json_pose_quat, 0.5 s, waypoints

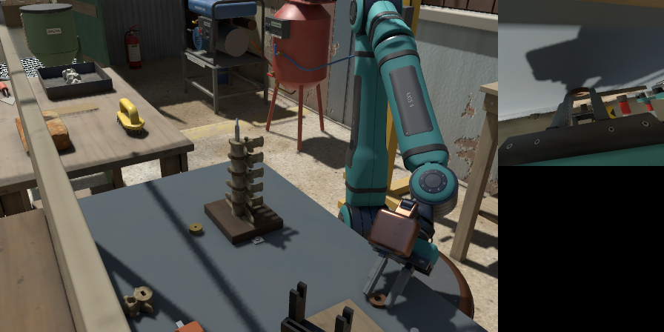R 345 384 16, 71 31 -63, -39 92 1, 31. Camera 794 828 579, -36 -81 -46, -91 40 0
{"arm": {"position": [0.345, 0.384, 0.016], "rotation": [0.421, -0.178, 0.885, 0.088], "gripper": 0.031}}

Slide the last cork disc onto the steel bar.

{"arm": {"position": [0.384, 0.279, 0.167], "rotation": [0.422, -0.186, 0.883, 0.089], "gripper": 0.026}}
